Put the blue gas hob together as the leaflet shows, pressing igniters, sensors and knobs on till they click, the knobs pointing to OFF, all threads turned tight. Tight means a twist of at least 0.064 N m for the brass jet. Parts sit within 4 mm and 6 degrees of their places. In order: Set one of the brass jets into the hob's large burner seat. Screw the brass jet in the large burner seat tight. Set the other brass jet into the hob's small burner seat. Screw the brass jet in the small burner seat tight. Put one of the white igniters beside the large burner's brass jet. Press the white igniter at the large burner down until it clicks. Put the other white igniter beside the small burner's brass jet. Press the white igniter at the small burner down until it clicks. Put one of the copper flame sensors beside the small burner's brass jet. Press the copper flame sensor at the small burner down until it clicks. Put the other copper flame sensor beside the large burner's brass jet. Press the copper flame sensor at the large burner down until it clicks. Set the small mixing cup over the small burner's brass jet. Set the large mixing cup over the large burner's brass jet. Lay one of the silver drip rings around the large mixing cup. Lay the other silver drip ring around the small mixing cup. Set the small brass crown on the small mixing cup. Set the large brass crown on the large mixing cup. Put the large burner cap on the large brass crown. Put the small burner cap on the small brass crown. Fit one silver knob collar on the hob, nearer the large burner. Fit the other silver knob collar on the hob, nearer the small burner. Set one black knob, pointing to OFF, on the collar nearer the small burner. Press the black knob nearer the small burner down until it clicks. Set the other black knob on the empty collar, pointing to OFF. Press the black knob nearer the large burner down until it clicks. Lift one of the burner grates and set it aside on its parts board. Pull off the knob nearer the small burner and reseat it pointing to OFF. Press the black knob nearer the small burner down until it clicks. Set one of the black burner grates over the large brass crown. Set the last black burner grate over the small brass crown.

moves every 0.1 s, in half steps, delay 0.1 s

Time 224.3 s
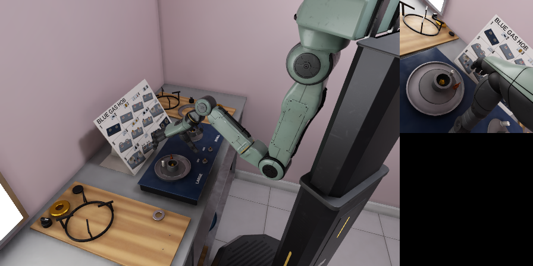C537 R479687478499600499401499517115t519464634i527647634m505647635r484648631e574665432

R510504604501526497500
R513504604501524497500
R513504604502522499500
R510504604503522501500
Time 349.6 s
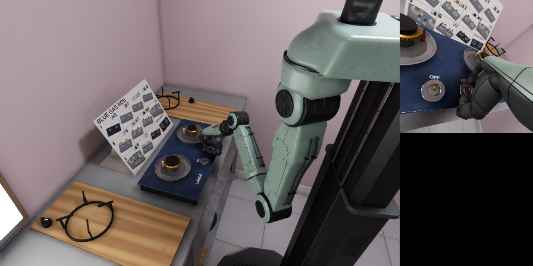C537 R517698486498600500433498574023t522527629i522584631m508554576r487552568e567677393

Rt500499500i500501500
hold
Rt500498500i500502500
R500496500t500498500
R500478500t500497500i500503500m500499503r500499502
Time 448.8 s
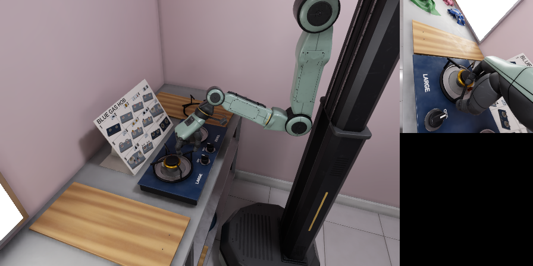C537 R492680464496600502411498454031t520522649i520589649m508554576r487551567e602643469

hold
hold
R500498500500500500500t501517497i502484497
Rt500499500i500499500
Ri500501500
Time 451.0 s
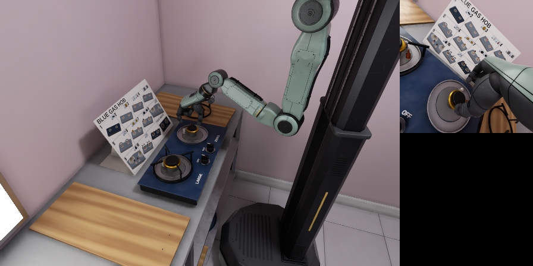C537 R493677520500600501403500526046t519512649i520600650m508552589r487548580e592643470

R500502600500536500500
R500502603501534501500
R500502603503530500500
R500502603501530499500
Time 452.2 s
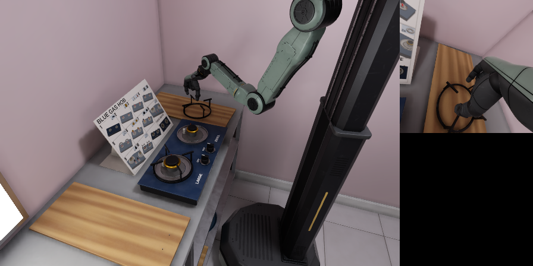C537 R494679589500600499441501581046t519512649i520600650m508552589r487548580e568636501

R500502598503524500500
R499502589501522501500
R500512559503514500500
R498522528503506500500
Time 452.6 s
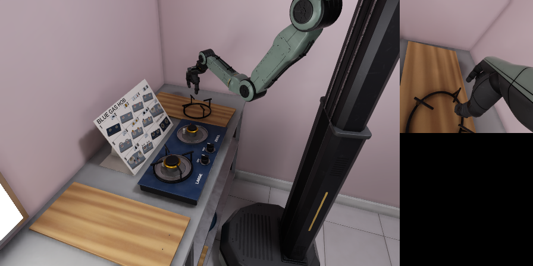C537 R494680608500600499454501589046t519512649i520600650m508552589r487548580e562629513

R498518509
hold
hold
R507504495
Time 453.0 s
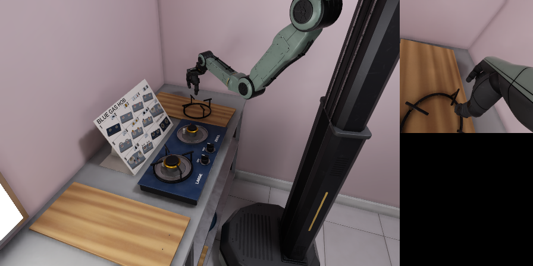C537 R494682609500600500454500589046t519512649i520600650m508552589r487548580e561629514

R512512492501502499500
R504528490
R493540490
R490542493
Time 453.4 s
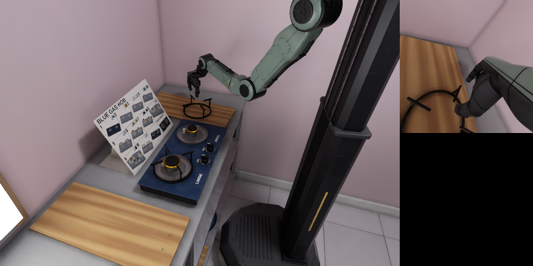C537 R495688607500600500455500589046t519512649i520600650m508552589r487548580e562630512

R491532498
R496518499
hold
hold
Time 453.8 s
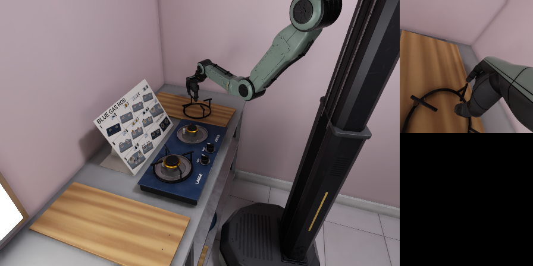C537 R493693607500600500455500589046t519512649i520600650m508552589r487548580e561629512

Rt500502500i500498500
Rt500506500i500494500
hold
Rt500505500i500495500
Rt500504500i500495500
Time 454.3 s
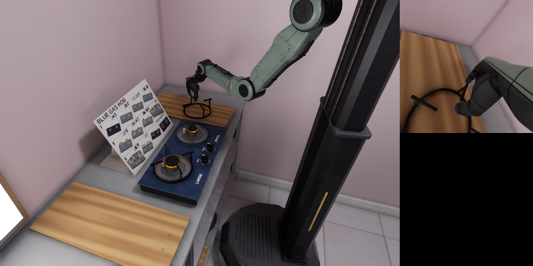C537 R494693607500600500455500589037t519517649i520595650m508552589r487548580e561630512

Rt500504500i500495500
Rt500504500i500501500
Rt500504500i500501500
Rt500499500i500499500
Rt501511499i501486499m500500499r500500498
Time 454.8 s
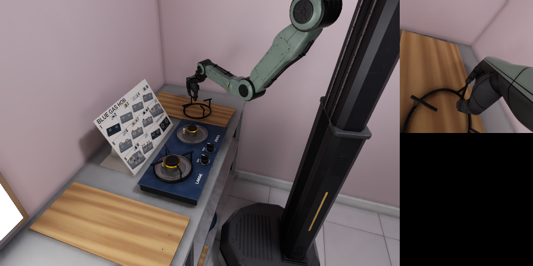C537 R494693607500600500455500589033t519521649i519593650m508552589r487548580e561630512

Rt502523495i503474495m500500496r500500496
Rt503532492i505467492
Rm500500496r500500496
Rt503533491i505467491m500500496r500500497
Rm500500496r500500497
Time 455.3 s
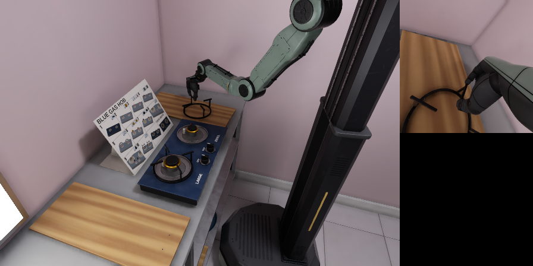C537 R494693607500600500455500589029t520523648i521591650m508552585r487548575e561630512

Rm500500496r500501497
hold
R500494500m500500496r500501497
R500472500
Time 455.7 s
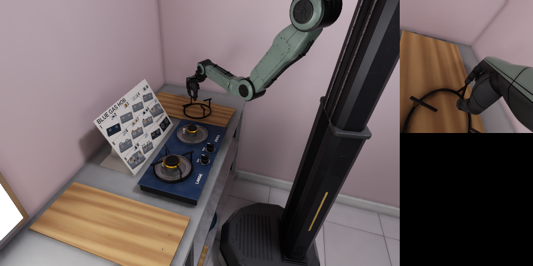C537 R494693607500600500455500589029t520523648i521591650m508552580r487549572e561630512

R498448496m500501497r500501497
R497432470500502500500
R498430441
R495442417499502499500m500501499r500502499
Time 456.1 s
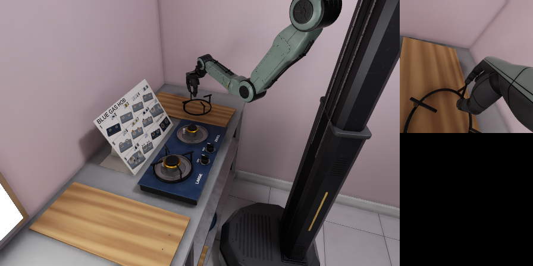C537 R493683604500600501456499590030t519523649i521591650m508553577r487550568e562631510

R493456401499504499500
R493464396
R492464397
R492464397
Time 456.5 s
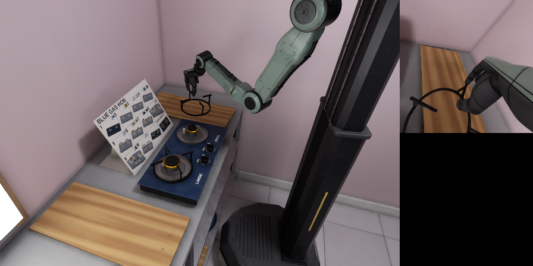C537 R492672584500600502457498590030t519523649i521591650m508554576r487552567e567637497

R495464397496502499500
R495464397
R492464397499498499500
R492464397
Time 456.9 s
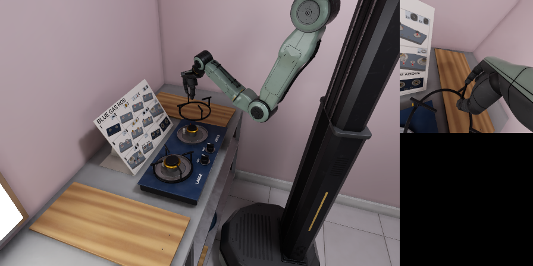C537 R490663558499600502458498591030t519523649i521591650m508554576r487552567e572641484

R493466396496496499500
R493474398496496499500
R494486410497496497500t504533491i503467491
R495512441
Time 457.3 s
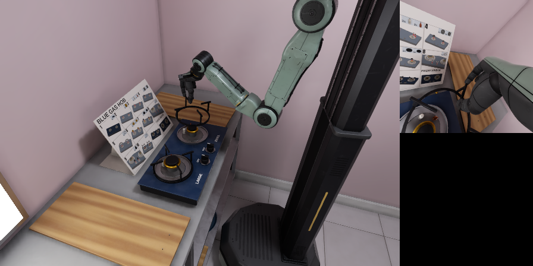C537 R489657538499600502456498590030t519523649i521591650m508554576r487552567e575642478

R496530475
R500526494
hold
hold
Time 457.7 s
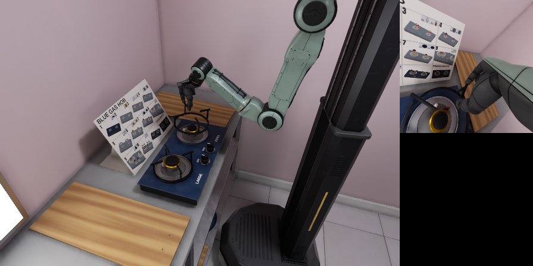C537 R488662530500600502455499589030t521523649i519590650m508554576r487552567e578642476

hold
R499516499496494499500
R497536500494490497500
R497542503496494499500
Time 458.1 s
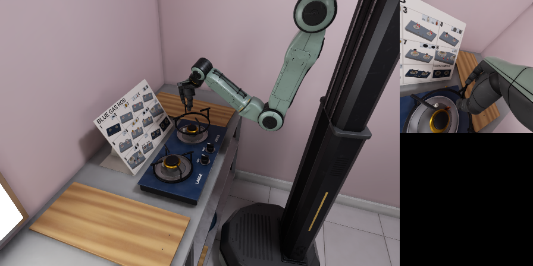C537 R488663530501600500453500589030t521523649i519590650m508554576r487552567e578642476

R499542501497498500500
R501542499
R501538499t501533491
R500528500
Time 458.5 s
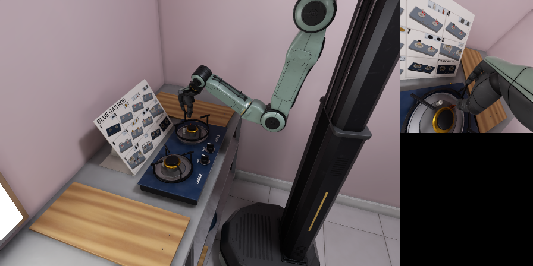C537 R488673530501600499451502587030t521523649i519590650m508554576r487552567e581643475

R500520500
R503520500
R503516500
R501508499
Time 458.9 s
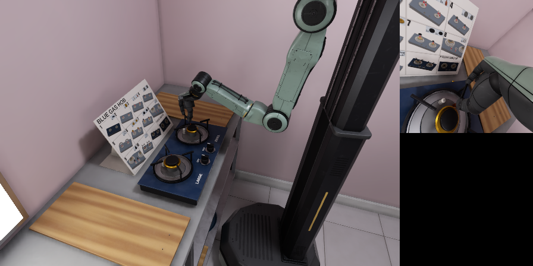C537 R488679530501600499451502587030t520523649i519590650m508554576r487552567e583643474

hold
hold
R500500500t500525494i504474494
Rt500509499i501491499
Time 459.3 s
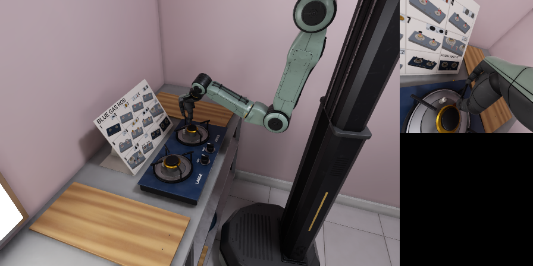C537 R488680530501600499451502587030t520523649i519590650m508554576r487552567e583643474

Rt500499500i500501500
hold
hold
R500496500t500499500i501500500
R501480499t500497500i500502500
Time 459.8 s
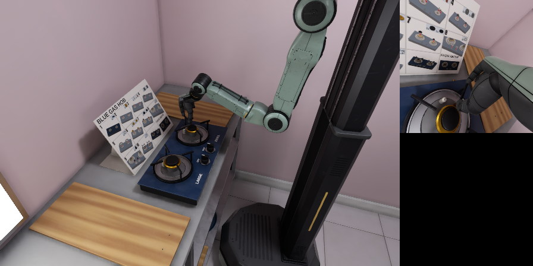C537 R488680530501600498451502587034t520521649i519593650m508554576r487552567e583643474

R506462497t500496500i500503500m500500501r500500501
R524448486503500500500t500493500i500506500m500499505r500498504
R542442476t500492500i500508500m500498508r500497507
R553440470501500501500t500491500i501510500m500498509r500497508
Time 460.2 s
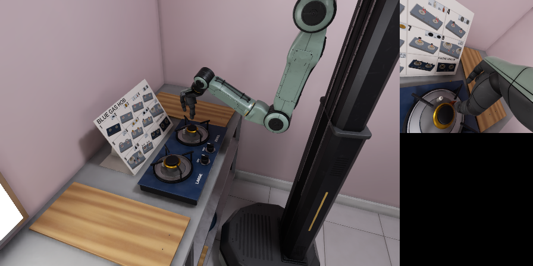C537 R493670527501600500451500587043t520514649i519599650m508553580r487550571e586643473

R555438470t499490500i500510500m500500507r500499507
R551442471499500499500t499492500i500507500m500500505r500500505
R547448473497500497500t500495500i500503500m500500503r500500503
R535460480m500500502
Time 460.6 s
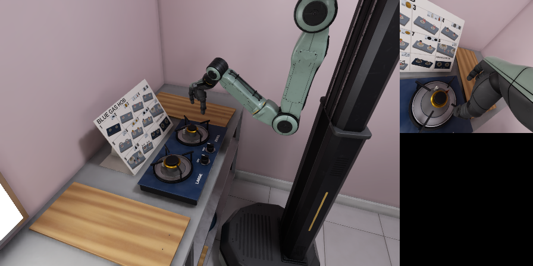C537 R503658522500600500451500587056t519505649i519609650m508552588r487549578e591643470

R524474486497500497500
R511488494
hold
R500500500
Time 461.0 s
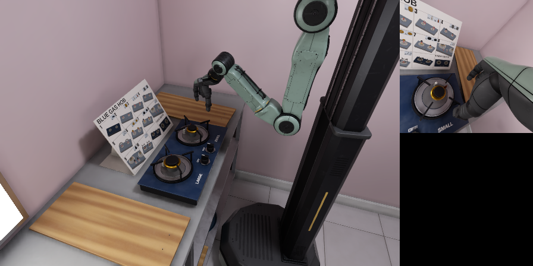C537 R508653519501600499451501587058t520504649i519609650m508552589r487549579e593643470

hold
hold
hold
hold
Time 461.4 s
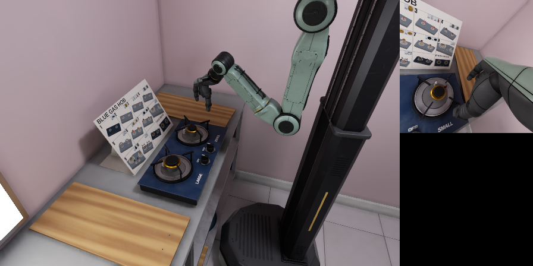C537 R508653519501600499451502587058t520504649i519609650m508552589r487549579e592643470

hold
hold
hold
hold
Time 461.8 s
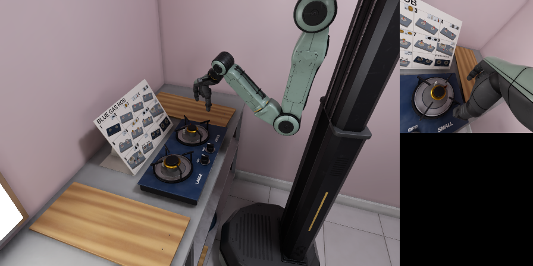C537 R508653519501600499451502587058t520504649i519609650m508552589r487549579e592643470

done
